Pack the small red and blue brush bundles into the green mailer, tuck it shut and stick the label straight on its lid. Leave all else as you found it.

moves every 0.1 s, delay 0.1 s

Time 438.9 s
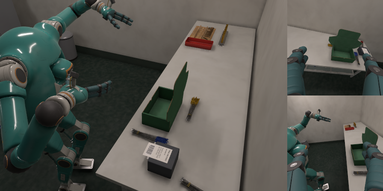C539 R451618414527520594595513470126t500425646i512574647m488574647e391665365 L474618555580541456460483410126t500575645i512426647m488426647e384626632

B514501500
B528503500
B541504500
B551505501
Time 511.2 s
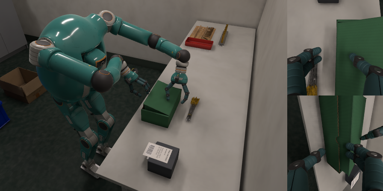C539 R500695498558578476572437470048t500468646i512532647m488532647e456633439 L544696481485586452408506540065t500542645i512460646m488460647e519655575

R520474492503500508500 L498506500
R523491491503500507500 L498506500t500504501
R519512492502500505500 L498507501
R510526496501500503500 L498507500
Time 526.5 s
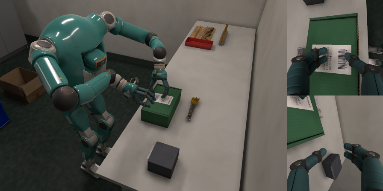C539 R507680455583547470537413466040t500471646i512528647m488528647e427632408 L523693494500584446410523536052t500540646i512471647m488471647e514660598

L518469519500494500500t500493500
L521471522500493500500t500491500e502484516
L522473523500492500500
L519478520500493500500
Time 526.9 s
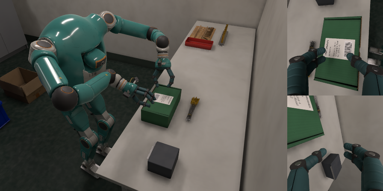C539 R507680455583547470537413466040t500471646i512528647m488528647e427632408 L531681502505584446407523528047t500534646i512470647m488470647e515652605

L513484515500495500500
L508491509t500499500
L504496503501499500500
hold
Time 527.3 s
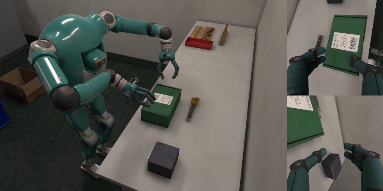C539 R507680455583547470537413466040t500471646i512528647m488528647e427632408 L536675507508584447405523522045t500532646i512470647m488470647e516648608

hold
hold
hold
hold
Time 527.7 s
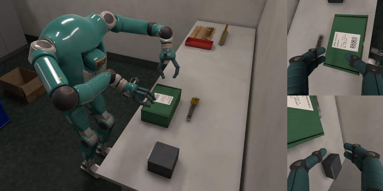C539 R507680455583547470537413466040t500471646i512528647m488528647e427632408 L536675507508585447405523522045t500532646i512470647m488470647e516648608

hold
hold
hold
hold
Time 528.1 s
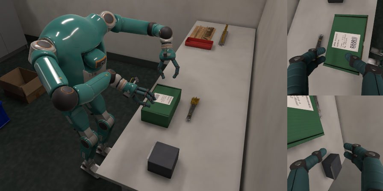C539 R507680455583547470537413466040t500471646i512528647m488528647e427632408 L536675507508585447405523522045t500532646i512470647m488470647e516648608

hold
hold
hold
hold
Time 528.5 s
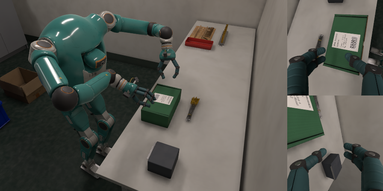C539 R507680455583547470537413466040t500471646i512528647m488528647e427632408 L536675507508585447405523522045t500532646i512470647m488470647e516648608

done
